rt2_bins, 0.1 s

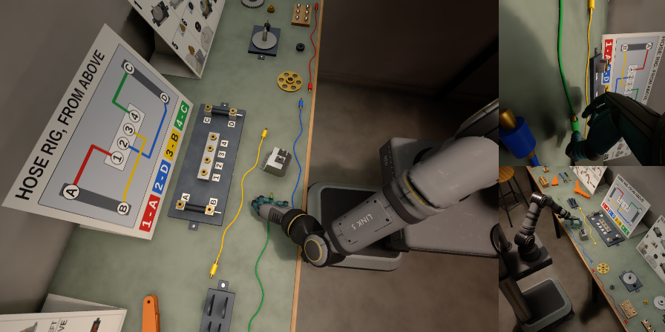R 486 92 833, -6 -67 -74, 100 -8 0, 16, tips 14 19 90, 14 59 91, 5 36 62. Base. Camera 538 267 1476, 2 -38 -92, -100 -9 1

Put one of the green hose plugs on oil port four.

0 128 128 126 128 128 128 204 128 128 128 128 128 128 128 128 128 128 128 128
